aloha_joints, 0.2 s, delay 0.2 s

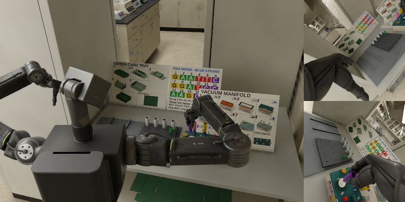R joints 71 100 -66 121 93 -55 4, 419 -397 1005, 1 0 -100, 95 31 1, 10, tips 12 26 105, 22 49 107, 6 50 105, -9 34 48, -17 33 46. L joints 145 68 -107 126 106 -75 35, 399 206 1174, 0 0 -100, -91 42 0, 81, tips 13 10 103, 18 -89 104, 3 -90 105, -11 -90 102, -24 -88 86. Torso joints 683. Base. Camera -674 -291 1780, 86 6 -50, 5 -100 -4
[2.532, 1.191, -1.866, 2.198, 1.847, -1.315, 0.608, 1.00, 0.013, 0.010, 0.103, 0.018, -0.089, 0.104, 0.003, -0.090, 0.105, -0.011, -0.090, 0.102, -0.024, -0.088, 0.086, 1.236, 1.753, -1.150, 2.108, 1.629, -0.963, 0.062, 0.13, 0.012, 0.026, 0.105, 0.022, 0.049, 0.107, 0.006, 0.050, 0.105, -0.009, 0.034, 0.048, -0.017, 0.033, 0.046, 0.683, 0.000, 0.000, 0.000]

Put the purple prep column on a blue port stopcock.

[2.531, 1.190, -1.867, 2.198, 1.845, -1.314, 0.608, 1.00, 0.013, 0.010, 0.103, 0.018, -0.089, 0.104, 0.003, -0.090, 0.105, -0.011, -0.090, 0.102, -0.024, -0.088, 0.086, 1.266, 1.864, -1.203, 1.870, 1.838, -0.984, -0.273, 0.00, 0.014, 0.038, 0.102, 0.020, 0.042, 0.104, 0.005, 0.046, 0.103, -0.009, 0.034, 0.048, -0.016, 0.033, 0.047, 0.684, 0.000, 0.000, 0.000]
